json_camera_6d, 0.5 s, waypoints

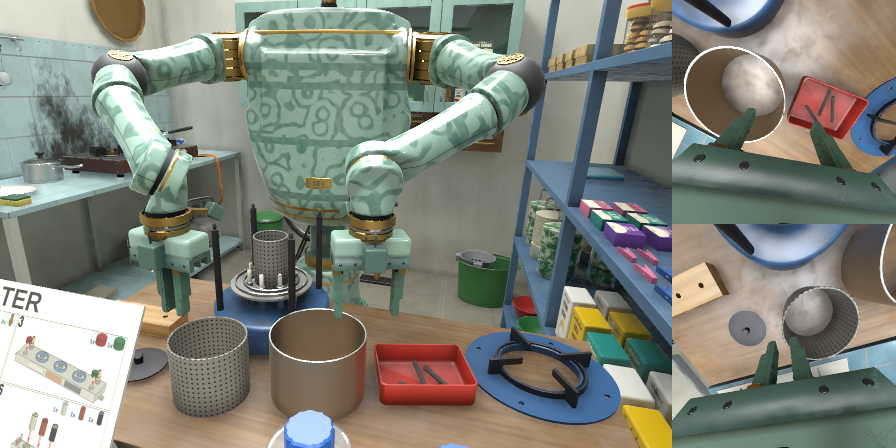R -248 125 651, -3 95 32, 92 14 -36, 18. L 47 129 649, -3 95 31, 99 -2 13, 77. Base. Camera 463, 2 -95 -30
{"right": {"position": [-0.248, 0.125, 0.651], "rotation": [0.383, -0.283, 0.879, 0.923, 0.144, -0.356], "gripper": 0.018}, "left": {"position": [0.047, 0.129, 0.649], "rotation": [-0.130, -0.314, 0.940, 0.991, -0.017, 0.132], "gripper": 0.077}, "base": [0.000, 0.000, 0.000]}

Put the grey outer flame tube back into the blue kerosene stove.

{"right": {"position": [-0.249, 0.149, 0.659], "rotation": [0.383, -0.271, 0.883, 0.923, 0.144, -0.356], "gripper": 0.018}, "left": {"position": [0.047, 0.153, 0.657], "rotation": [-0.131, -0.297, 0.946, 0.991, -0.026, 0.130], "gripper": 0.020}, "base": [0.000, 0.000, 0.000]}
